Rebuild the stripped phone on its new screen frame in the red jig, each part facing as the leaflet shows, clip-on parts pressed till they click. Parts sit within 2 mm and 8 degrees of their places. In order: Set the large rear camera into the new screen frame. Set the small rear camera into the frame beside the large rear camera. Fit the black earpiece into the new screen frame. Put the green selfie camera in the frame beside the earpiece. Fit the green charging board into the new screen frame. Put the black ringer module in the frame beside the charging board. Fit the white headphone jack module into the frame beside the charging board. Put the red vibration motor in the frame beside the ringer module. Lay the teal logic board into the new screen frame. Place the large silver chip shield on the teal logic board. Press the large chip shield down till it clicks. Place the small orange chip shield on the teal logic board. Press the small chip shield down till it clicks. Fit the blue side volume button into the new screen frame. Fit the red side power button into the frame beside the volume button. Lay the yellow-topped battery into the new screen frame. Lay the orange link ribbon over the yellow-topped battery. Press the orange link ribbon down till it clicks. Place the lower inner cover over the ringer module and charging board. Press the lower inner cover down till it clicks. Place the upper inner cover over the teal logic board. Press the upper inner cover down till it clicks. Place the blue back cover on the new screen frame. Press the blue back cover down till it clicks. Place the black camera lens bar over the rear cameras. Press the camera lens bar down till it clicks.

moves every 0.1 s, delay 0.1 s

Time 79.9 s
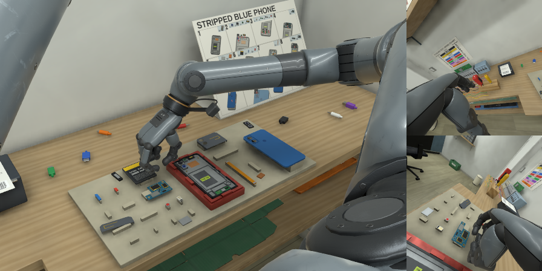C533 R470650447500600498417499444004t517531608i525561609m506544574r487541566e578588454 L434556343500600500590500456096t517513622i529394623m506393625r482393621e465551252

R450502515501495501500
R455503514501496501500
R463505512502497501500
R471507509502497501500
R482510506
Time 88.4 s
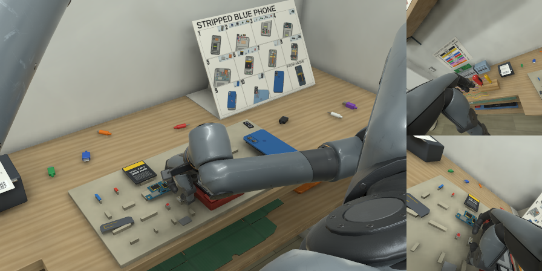C533 R486659432500600499454501589008t517529607i525563609m506544575r487540566e587620422 L434556343501600500590499456096t517513622i529394623m506393625r482393621e465551252

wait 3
R500502500
R500505500
R500505500
R500504500
hold
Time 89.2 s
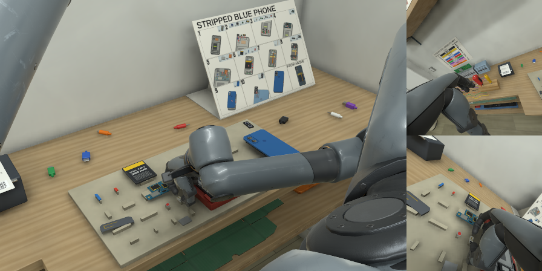C533 R486660432501600499454501589008t517529607i525563609m506544575r487540566e587620422 L434556343501600500590499456096t517513622i529394623m506393625r482393621e465551252

hold
hold
Rt500504500i500494499
hold
Rt500504500i500495500
Ri500495500
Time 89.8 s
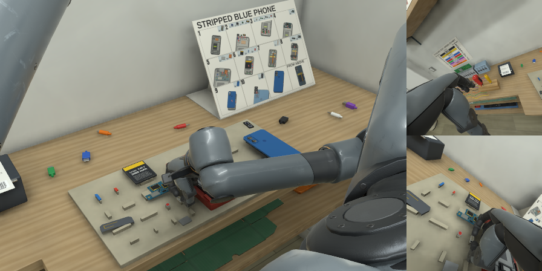C533 R486661432500600499454501589002t517533607i525558609m506544575r487540566e587620422 L434556343501600500590499456096t517513622i529394623m506393625r482393621e465551252

Rt500499499i500499499
Rt500501499i500498498m500500497r500500498
Rr500500497
R500497500t501504499i500497499m500500497r500500497
R502493500m500500497r500500497
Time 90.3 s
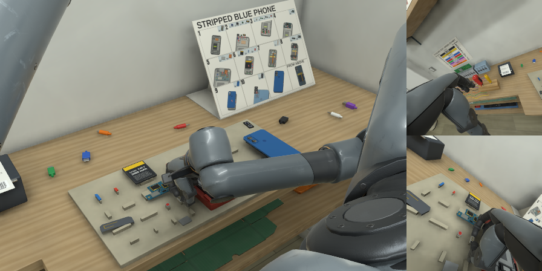C533 R486661432500600499454501589002t517532608i525557608m506544572r487540564e587620422 L434556343501600500590499456096t517513622i529394623m506393625r482393621e465551252

R504489501m500500497r500500497
R511487502m500500497
R522486503m500500497r500501498
R530490503
R532495504e532490502
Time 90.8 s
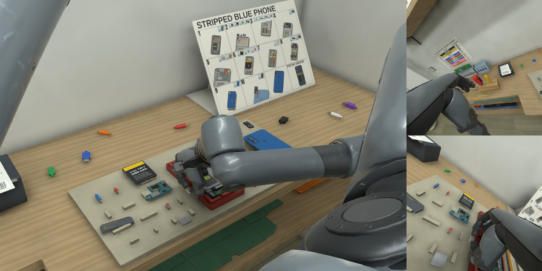C533 R493654433500600499454501589002t517532608i525557609m506544567r487541560e592619422 L433556343501600500590499456096t517513622i529394623m506393625r482393621e465551252

R528500503e529489502
R520504502
R512506502
R505506501
R500504500
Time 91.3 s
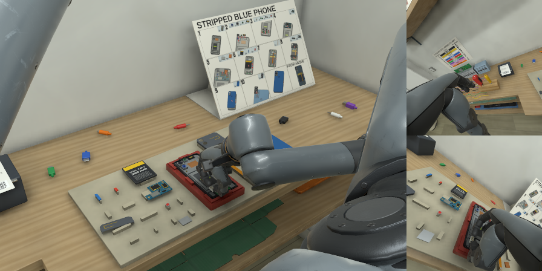C533 R505655434500600499454501589002t517532608i525557609m506544567r487541560e606615422 L434556343501600500590499456096t517513622i529394623m506393625r482393621e465551252

hold
hold
hold
R500502500500498500500
R500504500500497500500
R501504500500498500500
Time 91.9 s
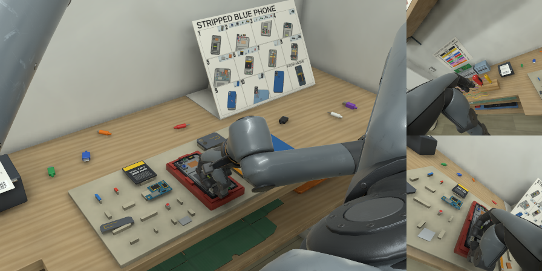C533 R504657434500600499452501588002t517532608i525557609m506544567r487541560e606615422 L434556343501600500590499456096t517513622i529394623m506393625r482393621e465551252

R501503500500499500500
hold
hold
hold
R500499500
R500498500
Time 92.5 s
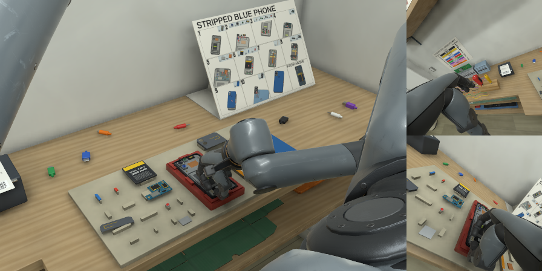C533 R505658434500600499451501587002t518532608i525557609m506544567r487541560e607614423 L434556343501600500590499456096t517513622i529394623m506393625r482393621e465551252

R500499500
R500501500
hold
hold
hold
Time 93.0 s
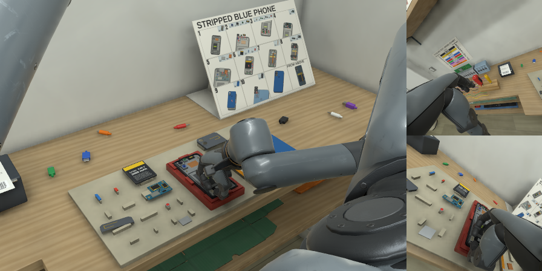C533 R505658434500600499451501587002t518532608i525557609m506544567r487541560e607614423 L434556343501600500590499456096t517513622i529394623m506393625r482393621e465551252

R500499500
R500498500
R500499500
R500501500
R500502500
hold
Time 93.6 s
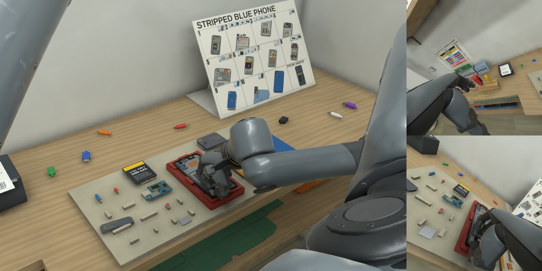C533 R505658434500600499451501587002t518532608i525557609m506544567r487541560e607614423 L434556343501600500590499456096t517513622i529394623m506393625r482393621e465551252

hold
hold
Rt500502499
Rt500501500i500499500
R500498500t500499500i500501500
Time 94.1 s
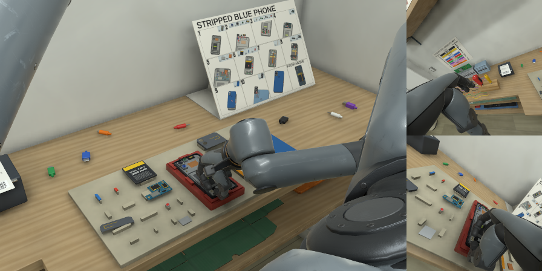C533 R504658434500600499451501587002t517532608i525557609m506544567r487541560e607614423 L434556343501600500590499456096t517513622i529394623m506393625r482393621e465551252

R499495499t500498500i500502500
R493493498t500497500i500503500
R485492496t500499500i500503500m500500503r500499503
R472494492500501500500m500500505r500499505
R462497489t500501500m500500506r500499505
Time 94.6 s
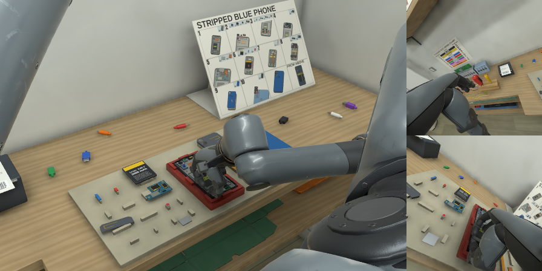C533 R500655432500600499452501587005t517530608i525561609m506544569r487541561e603616423 L434556343500600500590500456096t517513622i529394623m506393625r482393621e465551252

R459501488501502500500e455511499
R462504489m500500503r500500502
R472506492500501500500
R483508495r500500501
R493508498
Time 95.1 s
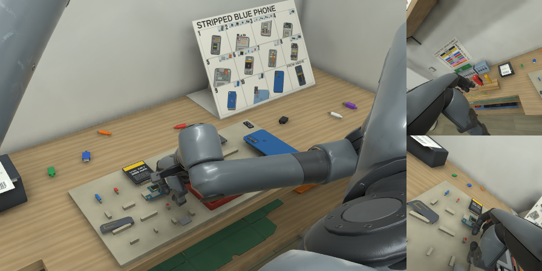C533 R481657427501600499454501589005t517531608i525561609m506544574r487540566e581621421 L433556343501600500590499456096t517513622i529394623m506393625r482393621e465551252

R498506499
R500503500
hold
hold
hold
R501503500t500501500i500499500
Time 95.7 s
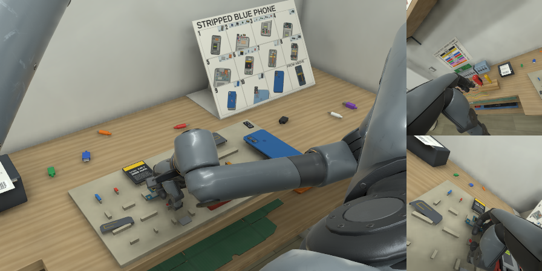C533 R480659427501600499454501589005t517531608i525561609m506544575r487540566e580621421 L434556343501600500590499456096t517513622i529394623m506393625r482393621e465551252

R500506500
R500506500t500501500
R500503500
R500502500
hold
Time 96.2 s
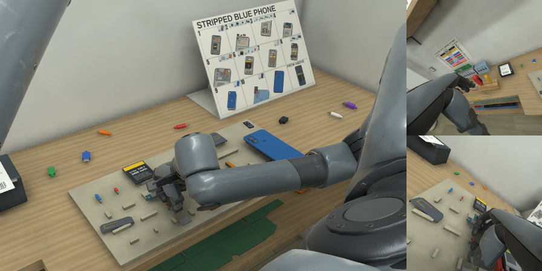C533 R480661427501600499454501589003t518532608i525560609m506544575r487540566e580622420 L434556343501600500590499456096t517513622i529394623m506393625r482393621e465551252

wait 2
Rt500504500i500495500
hold
Rt500504500i500495500
Rt500504500i500495500
Rt500499499i500499499
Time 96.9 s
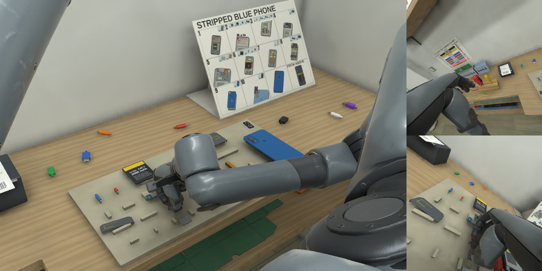C533 R480661427501600499454501589000t517535608i525556609m506544575r487540566e580622420 L434556343501600500590499456096t517513622i529394623m506393625r482393621e465551252

Rt500502498i500497498m500500499r500500499
R500499500m500500497r500500497
R500497500t501504498
R503493501i500497499m500500497r500500497
R507488503m500500497r500500497
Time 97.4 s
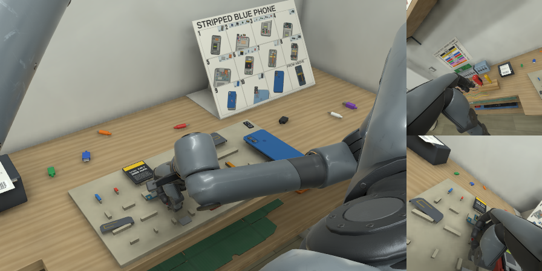C533 R480661427501600499454501589000t517535608i525555609m506544572r487540564e580622420 L434556343501600500590499456096t517513622i529394623m506393625r482393621e465551252

R516486508m500500497
R528487513m500500497r500501498
R540490519e541489509
R547493523e549483509
R548497523e551481505
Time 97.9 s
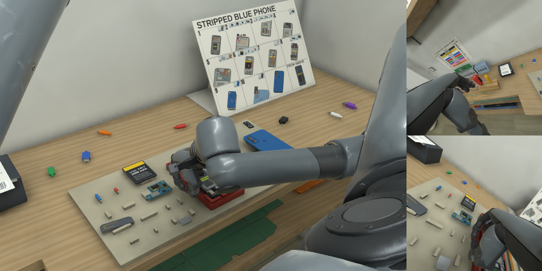C533 R492654432500600499454501589000t517535608i525555609m506544568r487541560e592619423 L433556343501600500590499456096t517513622i529394623m506393625r482393621e465551252

R544500520e546480501
R534503516e536482499
R523506511
R513508506
R505507503
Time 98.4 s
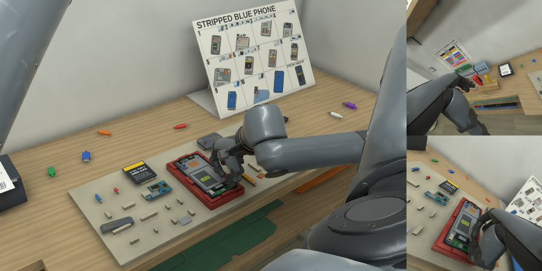C533 R513655442500600499454501589000t517535608i525555609m506544567r487541560e615609423 L434556343501600500590499456096t517513622i529394623m506393625r482393621e465551252

R501505501
hold
hold
hold
R501501500
R501503500
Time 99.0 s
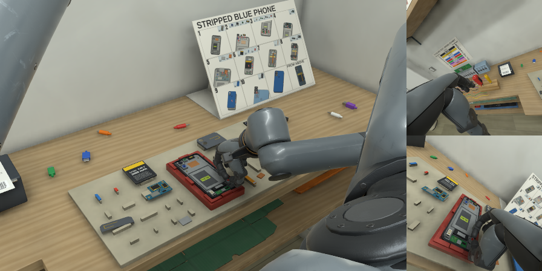C533 R514657443500600500454501589000t517535608i525555609m506544567r487541560e616609423 L434556343501600500590499456096t517513622i529394623m506393625r482393621e465551252

R501503500
R500503500
hold
hold
R500501500t501502499r500500499
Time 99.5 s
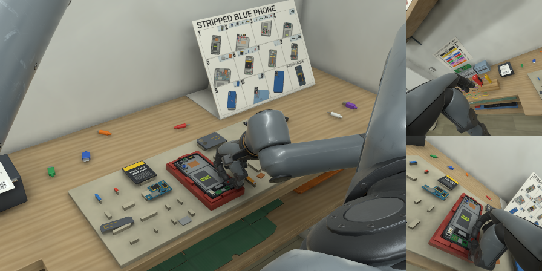C533 R514658443500600500454501589000t517535607i525555609m506544567r487541560e616609423 L434556343501600500590499456096t517513622i529394623m506393625r482393621e465551252

Rt500501500i500499499r500500499
R500498501t500499500i500501500r500500501
R500494500t500498500i500502500r500500501
R500495500t500497500i500503500
R500498500t500499500i500504500m500500503r500499502
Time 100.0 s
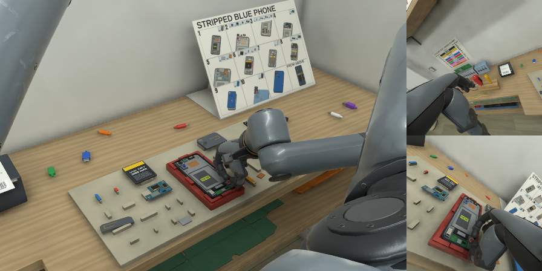C533 R514657443500600499454501589000t517534607i525556609m506544567r487541561e616609423 L434556343501600500590499456096t517513622i529394623m506393625r482393621e465551252

Rt500501500m500500505r500499504
Rt500501500m500500505r500499505
R500499500t500499500i500502500m500500504
R500497500t500496500i500504500
R498494500
